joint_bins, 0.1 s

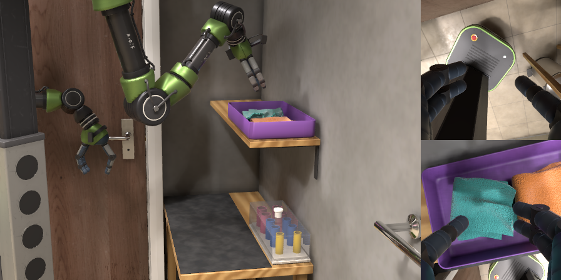R joints 21 9 129 23 -96 121, 529 -381 1246, 28 -35 -89, -77 -63 0, 51, tips 0 -35 145, 12 33 147, -12 34 147. L joints -34 -32 117 23 -52 142, 258 60 955, 0 0 -100, 45 -89 0, 56, tips 0 37 145, 12 -36 147, -12 -36 146. Torso joints 838. Base. Camera -873 -1267 1480, 77 59 -24, 61 -80 0

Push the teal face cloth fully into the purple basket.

126 128 130 126 128 130 107 128 128 128 128 129 128 128 128 128 128 128 128 128 128 128 112 128 128 128 128 128 128 128 128 128 128 128 128 128
